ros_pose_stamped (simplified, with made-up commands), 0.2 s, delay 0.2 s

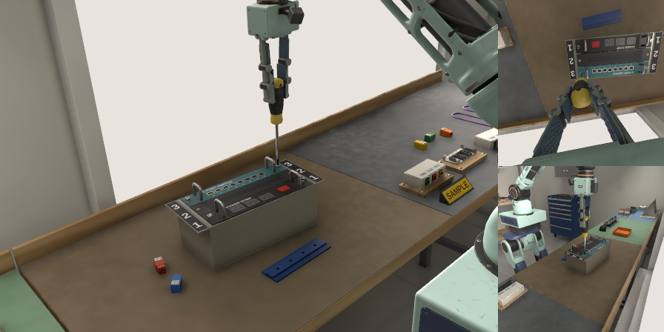R 633 -125 292, 0 1 -100, -7 100 1, 31. Base. Camera -154 602 639, 70 -57 -44, -65 -76 -6
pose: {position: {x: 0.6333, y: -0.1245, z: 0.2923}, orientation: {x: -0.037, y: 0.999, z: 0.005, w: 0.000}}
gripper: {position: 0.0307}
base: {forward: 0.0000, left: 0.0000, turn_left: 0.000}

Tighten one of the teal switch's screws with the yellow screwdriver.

pose: {position: {x: 0.6350, y: -0.1208, z: 0.2872}, orientation: {x: 0.426, y: 0.904, z: 0.003, w: -0.003}}
gripper: {position: 0.0000}
base: {forward: 0.0001, left: 0.0000, turn_left: 0.000}
